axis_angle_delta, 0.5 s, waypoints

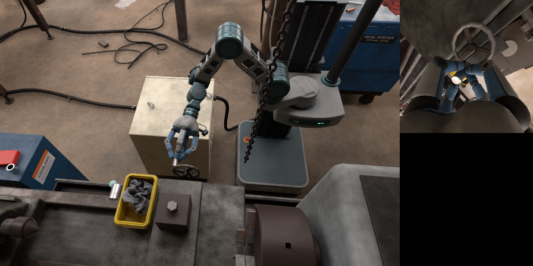R 452 -506 936, 95 -17 -27, 28 1 96, 10, tips 0 -20 156, 8 0 154, 0 9 155, -22 0 158. Camera 889 -354 1773, -55 -8 -83, -10 99 -3

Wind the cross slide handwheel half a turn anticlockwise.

position: -0.3 3.2 1.4; rotation: -0.94 0.18 0.28 37.8; gripper: 0.0; thumb: -0.1 2.4 -1.5; index: -3.2 0.0 -2.6; middle: 0.0 -3.4 -2.8; ring: 4.3 -0.1 -3.3
